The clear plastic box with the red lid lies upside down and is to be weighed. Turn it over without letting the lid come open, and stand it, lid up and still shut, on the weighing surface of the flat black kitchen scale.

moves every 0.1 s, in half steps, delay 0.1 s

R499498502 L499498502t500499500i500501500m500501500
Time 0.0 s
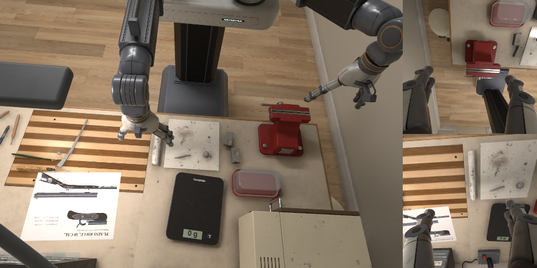C564 R475665323500600500600500496126t500425646i512574647m488574647e475605348 L612639346500600499400500504126t500575645i512426647m488426647e603584369

R482498512500504500500 L481508492499510497500t500491500i500509500m500509500
R456498529500510500500 L452524474497528490500t500488500i500512500m500512500
R434496545500516500500 L430538461495542485500t500492500i500503500m500503500
R425496552500518500500 L419544454496548483500t500493502i500505502m500505502
R422498555500518500500 L416546453499550482500t500501500i500503500m500503500
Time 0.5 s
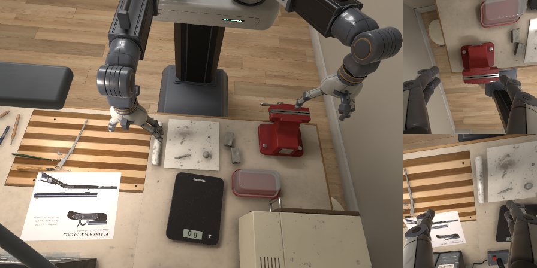C564 R465665329500600500599500488126t500425646i512574647m488574647e469605353 L601645339507600497404508526113t500564646i512434647m488434647e593588366

R422498555500518500500 L414548452499550480500t500500499i500503499m500503499
R422498555500520500500 L412548451501550481500t500500499i500501499m500501499
R421498552500520500500 L414546452501550481500t500494501i500503501m500503501
R421498552500518500500 L414546450504550480500t500481502i500513502m500513502
R422496555500518500500 L416548451505550478500t500497500i500503500m500503500
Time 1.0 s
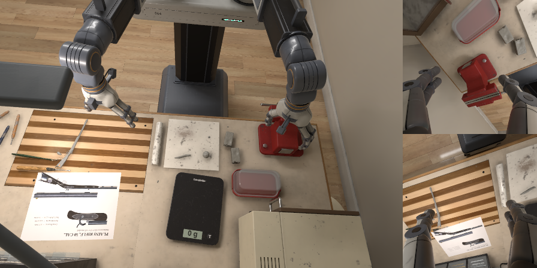C564 R444665343500600500596500470126t500425646i512574647m488574647e452606366 L579658326522597491428523566104t500561647i512440647m488440647e567600357

R422496555502518501500 L416550451506548479500t500492500i500508500m500508500
R422498555502520501500 L418552452508548480500t500510498i500493498m500493498
R421498552499520502500 L422556449511548479500
R422498553499518502500 L426560448511548479500i500493499m500493499
R425498552502518501500 L431558452511544479500
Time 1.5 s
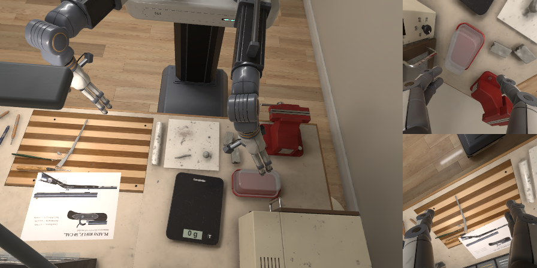C564 R423665357500600499589499454126t500425646i512574647m488574647e435606379 L557673312537592486470526592102t500560646i512441647m488441647e541615347

R431498548502516501500 L437554457510538480500
R446496538500514500500 L452542465509530484500
R465496527500510500500 L469528476506520490500
R483496515 L485514490504512495500
R495498507 L496502498
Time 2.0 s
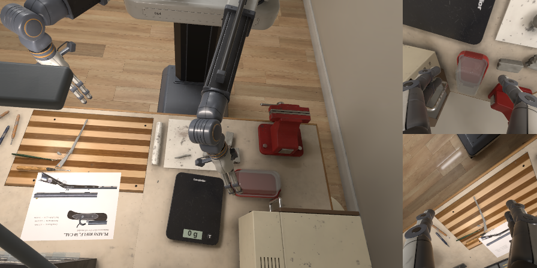C564 R409665367501600500583499444126t500425646i512574647m488574647e422606388 L544685302546587482500520598106t500562646i512439647m488439647e524629338

hold
hold
hold
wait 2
R501494503 L503494503
hold
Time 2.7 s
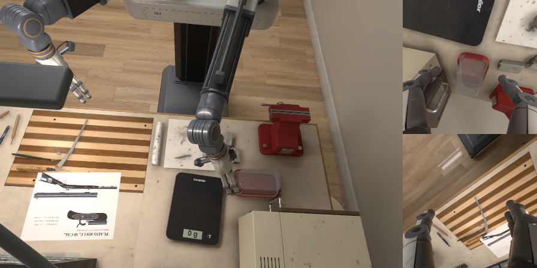C564 R408665367501600500583500444126t500425646i512574647m488574647e421606388 L544685302546587482501520598106t500562646i512439647m488439647e523629338

hold
hold
L526506500499500493500t500493500i500505500m500505500
L552516500500500485500
L562524497500498483500i500505500m500505500
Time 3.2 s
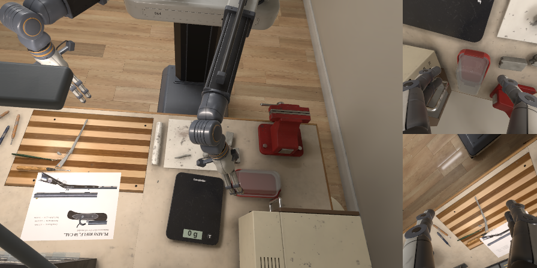C564 R408665368501600500583500444126t500425646i512574647m488574647e421605388 L547686302549585481502520598100t500558646i512441647m488441647e524630338

L555528497500498483500t500498500i500505500m500505500
L545532495500500485500
L536536495500500489500i500502500m500502500
L526528495500500494500i500503500m500503500
L517518496500500494500t500492501i500508501m500508501
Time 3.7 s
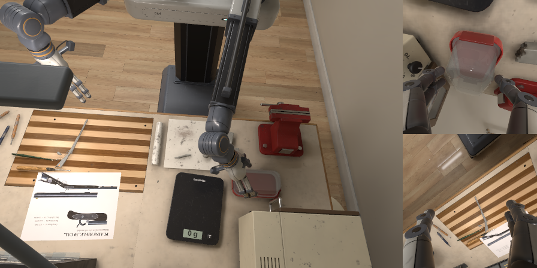C564 R408665368501600500583500444126t500425646i512574647m488574647e421605388 L560695301559579483504519598091t500555646i512447647m488447647e530641336

L507506499t500499500i500502500m500502500
Li500498500m500498500
L501498503
hold
hold
hold
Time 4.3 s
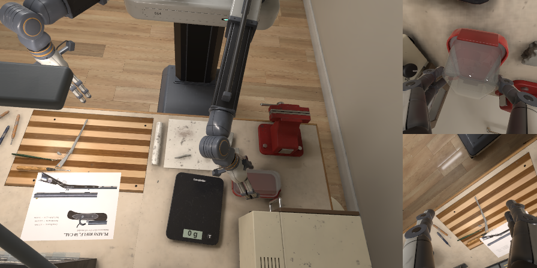C564 R408665368501600500583500444126t500425646i512574647m488574647e421605388 L562697300561577483504519598089t500554646i512448647m488448647e530644335

hold
L499498502
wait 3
Lt500491500i500508500m500508500
Lt500487500i500511500m500511500
Li500511500m500511500
Lt500503500i500499500m500499500
Lt500499500i500502500m500503500
Lt500492500i500506500m500508500
Lt500487499i500510499m500511499
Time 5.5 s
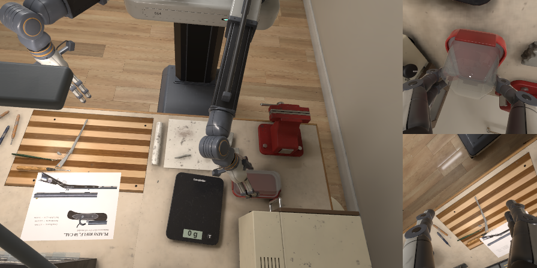C564 R408665368501600500583500444126t500425646i512574647m488574647e421605388 L561697300561577483504519598076t500547646i512455647m488454647e530644335

hold
L495478507500500506500t500485498i500512499m500514499
L487446516498500516500i500512499
L481418527498500527500t500484498i500512499
L474408533500500537500
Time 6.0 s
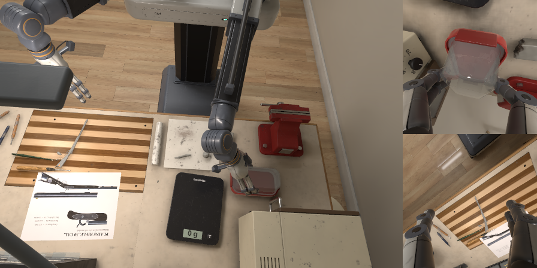C564 R408665367501600500583500444126t500425646i512574647m488574647e421605388 L559690302555582482503520598072t500546646i512457647m488456647e531639337

L468410537500500543500
L466418540500500548500
L464430541499500549500
L464442541499500551500
L463454543500500552500
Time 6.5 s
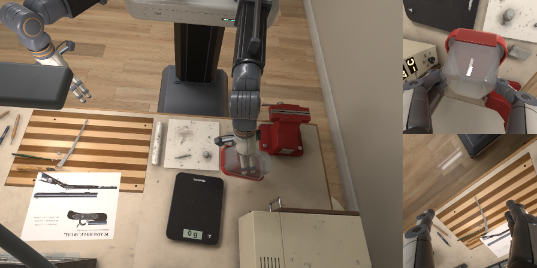C564 R408665368501600500583500444126t500425646i512574647m488574647e421605388 L549670312518597482495520598072t500546645i512457646m488456647e541613347

L463464543500500552500
L464472541501500550500
L463480543503500551500
L463486543502500553500
L461492543502500553500
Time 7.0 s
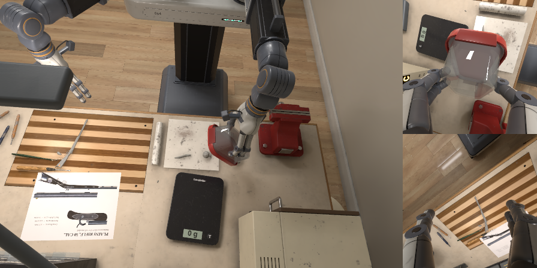C564 R408665368501600500583500444126t500425646i512574647m488574647e421605388 L538662323473595483487514598072t500546645i512457646m488456647e555606358

L461500543502502553500
L461508543502502553500
L464516541502500553500
L462524541503500551500
L461536543503502551500
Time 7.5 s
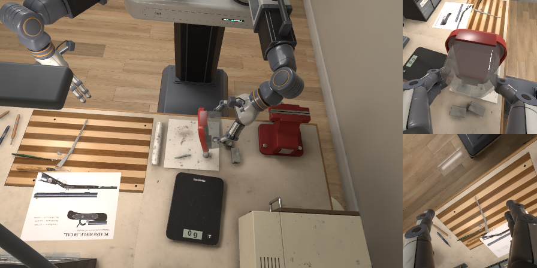C564 R408665368501600500583500444126t500425646i512574647m488574647e421605388 L527664334432572484483505598072t500546645i512457646m488456647e566617368

L461546543503502551500
L465552540502502548500
L466556536503502545500
L473548530503500536500
L483532521501500524500
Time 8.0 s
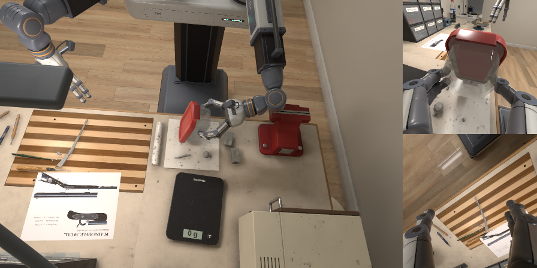C564 R408665368501600500583500444126t500425646i512574647m488574647e421605388 L516677344408537487484495599072t500546645i512457646m488456647e570643375

L490516513501500513500
hold
L499500502
hold
hold
L501498503499502502500
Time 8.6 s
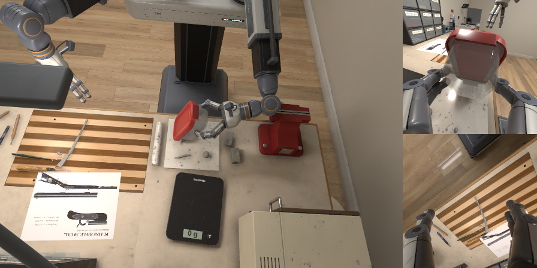C564 R408665368501600500583500444126t500425646i512574647m488574647e421605388 L515680346405530487485493599072t500546645i512457646m488456647e570652377

L499500502
L499504502
L501504503499502502500
L502504501
L502504501
